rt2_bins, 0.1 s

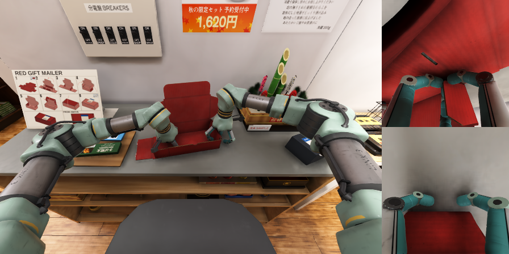R 564 -144 7, 0 0 -100, -95 31 0, 52, tips 0 -32 132, 27 16 132, -33 19 135. L 550 93 3, 34 -9 -94, -3 99 -11, 9, tips 0 13 130, 4 -11 131, -12 -6 133. Base. Head 0 42. Camera 106 0 498, 74 0 -67, 0 -100 0

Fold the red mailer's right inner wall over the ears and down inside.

0 128 128 128 128 128 128 188 128 128 128 128 128 128 129 127 127 128 128 128 128 128 128 212 128 128 128 128 128 128 128 128 128 128 128 128 128 128
